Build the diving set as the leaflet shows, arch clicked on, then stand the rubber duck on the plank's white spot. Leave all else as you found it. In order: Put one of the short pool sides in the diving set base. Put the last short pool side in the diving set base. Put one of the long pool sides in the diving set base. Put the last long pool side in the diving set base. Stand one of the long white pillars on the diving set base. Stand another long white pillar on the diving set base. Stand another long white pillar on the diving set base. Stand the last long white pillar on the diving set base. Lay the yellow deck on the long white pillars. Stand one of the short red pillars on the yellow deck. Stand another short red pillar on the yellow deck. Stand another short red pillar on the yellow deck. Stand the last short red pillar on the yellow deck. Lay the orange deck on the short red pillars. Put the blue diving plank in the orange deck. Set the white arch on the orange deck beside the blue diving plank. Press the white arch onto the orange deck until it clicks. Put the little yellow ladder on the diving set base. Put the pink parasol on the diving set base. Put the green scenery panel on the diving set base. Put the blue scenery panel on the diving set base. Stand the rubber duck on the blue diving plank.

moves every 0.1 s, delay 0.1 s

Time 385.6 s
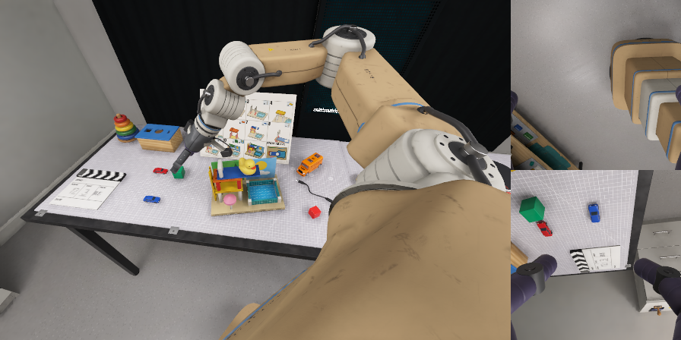C545 R451593353441580512471493404064t500459646i500540647e545529356 L370560224500600500565500576126t500575646i500426647e402489179 E450545

hold
hold
hold
hold
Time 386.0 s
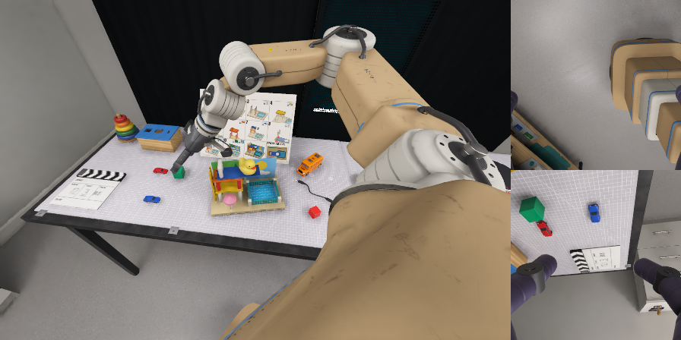C545 R451593353441580512471493404064t500459646i500540647e545529356 L370560224500600500565500576126t500575646i500426647e402489179 E450545

done
